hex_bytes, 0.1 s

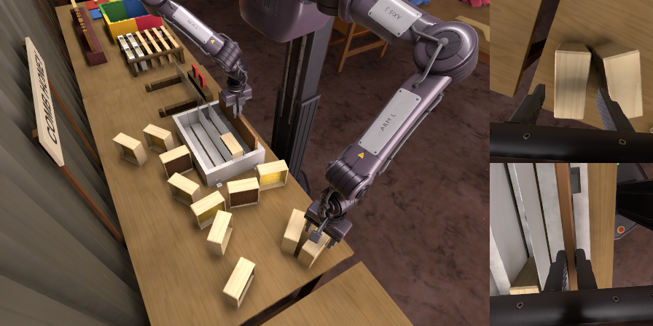R -28 767 868, 0 100 0, 88 0 48, 11. L 222 771 347, 0 100 0, -74 0 68, 65. Base. Camera 908, 1 78 62, 100 -1 0

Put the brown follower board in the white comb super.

7FB7FB87B800800800FF37E57F683F7FD7FC7E4691800800800
